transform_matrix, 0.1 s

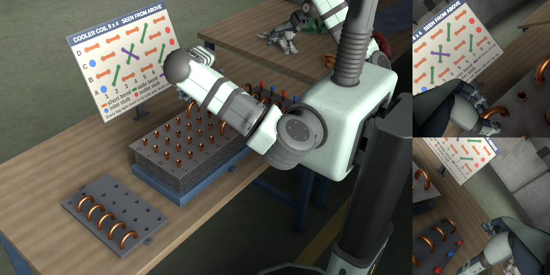R 466 -379 1116, 0 1 -100, 100 1 0, 81, tips 13 -10 103, 18 89 104, 3 90 105, -11 90 102. L 564 10 1032, 1 -23 -97, -100 2 -2, 21, tips 12 -1 105, 17 -34 98, 4 -35 94, -8 -27 57. Base. Camera -271 883 1838, 51 -59 -63, -75 -66 0
right matrix: -0.008 1.000 0.002 0.466 1.000 0.008 0.007 -0.379 0.007 0.003 -1.000 1.116; gripper: 0.081; thumb: 0.013 -0.010 0.103; index: 0.018 0.089 0.104; middle: 0.003 0.090 0.105; ring: -0.011 0.090 0.102
left matrix: -0.026 -1.000 0.012 0.564 -0.973 0.023 -0.231 0.010 0.231 -0.018 -0.973 1.032; gripper: 0.021; thumb: 0.012 -0.001 0.105; index: 0.017 -0.034 0.098; middle: 0.004 -0.035 0.094; ring: -0.008 -0.027 0.057
base: 0.000 0.000 0.000

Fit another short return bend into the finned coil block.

right matrix: -0.008 1.000 0.003 0.466 1.000 0.008 0.005 -0.379 0.005 0.003 -1.000 1.116
left matrix: -0.026 -1.000 0.012 0.564 -0.973 0.023 -0.231 0.009 0.230 -0.018 -0.973 1.034; gripper: 0.020; thumb: 0.012 -0.002 0.105; index: 0.017 -0.034 0.097; middle: 0.004 -0.034 0.094
